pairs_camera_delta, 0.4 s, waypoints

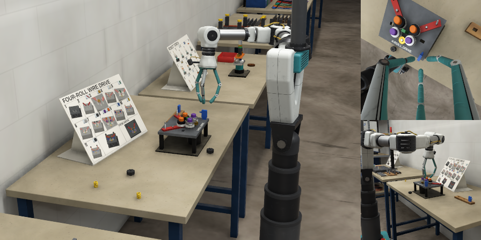R 112 -87 2381, -5 98 19, 32 -16 93, 38, tips 0 -26 200, 22 13 200, -22 12 200. Base. Camera 927, -1 -94 -35

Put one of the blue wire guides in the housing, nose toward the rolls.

position x=-2 y=+2 z=-3 rotation rx=+9.6 ry=+1.2 rz=-3.0 index index_x=+0 index_y=+0 index_z=+0 middle middle_x=+0 middle_y=+0 middle_z=+0 | base forward=+0 left=+0 turn_left=+0.0
